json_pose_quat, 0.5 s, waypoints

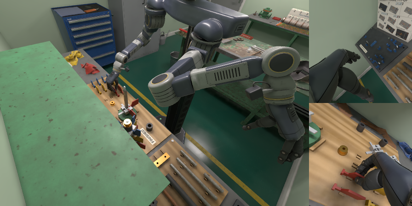R 403 -196 51, -3 14 -99, 98 21 0, 0, tips 15 39 124, 24 54 125, 6 54 125, -10 40 61, -21 40 55. L 179 619 423, 0 0 -100, 2 -100 0, 96, tips 15 12 123, 21 -106 124, 4 -106 125, -13 -107 122, -28 -104 102. Base. Camera 584 617 791, -38 -56 -74, -87 50 7
{"right": {"position": [0.403, -0.196, 0.051], "rotation": [0.055, -0.626, -0.777, -0.044], "gripper": 0.000, "thumb": [0.015, 0.039, 0.124], "index": [0.024, 0.054, 0.125], "middle": [0.006, 0.054, 0.125], "ring": [-0.010, 0.040, 0.061], "little": [-0.021, 0.040, 0.055]}, "left": {"position": [0.179, 0.619, 0.423], "rotation": [0.001, 1.000, 0.010, -0.002], "gripper": 0.096, "thumb": [0.015, 0.012, 0.123], "index": [0.021, -0.106, 0.124], "middle": [0.004, -0.106, 0.125], "ring": [-0.013, -0.107, 0.122], "little": [-0.028, -0.104, 0.102]}, "base": [0.000, 0.000, 0.000]}

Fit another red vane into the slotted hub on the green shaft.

{"right": {"position": [0.426, -0.169, 0.096], "rotation": [0.057, -0.545, -0.836, -0.036], "thumb": [0.016, 0.053, 0.119], "index": [0.022, 0.047, 0.123], "middle": [0.005, 0.048, 0.122], "ring": [-0.010, 0.041, 0.057], "little": [-0.021, 0.041, 0.052]}}
